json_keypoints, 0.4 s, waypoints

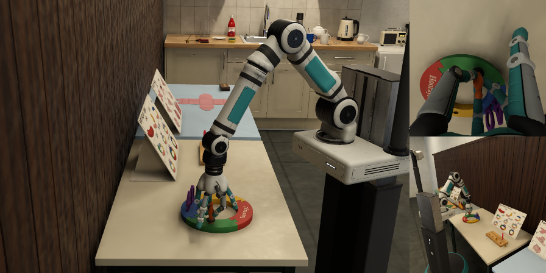R 539 1 864, 2 -2 -100, 40 -92 3, 14, tips 0 -14 145, 95 -31 143, 9 13 145, -9 13 145, -89 -29 145. Base. Camera 1153 1320 1661, -38 -86 -34, -92 40 2
{"arm": {"points": [537.0, 3.6, 984.3, 532.1, 16.6, 863.9, 545.8, -14.8, 864.8], "thumb": [0.0, -13.9, 144.6], "index": [95.2, -30.9, 143.0], "middle": [9.2, 13.2, 144.6], "ring": [-9.0, 12.6, 144.9], "little": [-89.3, -29.2, 145.4]}, "base": [0.0, 0.0, 0.000]}

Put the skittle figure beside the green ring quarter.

{"arm": {"points": [536.7, 2.4, 980.0, 534.8, 10.0, 859.8, 543.0, -8.3, 860.2], "thumb": [0.0, 2.9, 134.1], "index": [100.5, -32.9, 139.6], "middle": [-0.7, 0.3, 134.8], "ring": [0.9, -0.3, 135.1], "little": [-89.6, -29.3, 145.0]}, "base": [-0.3, 0.0, 0.000]}
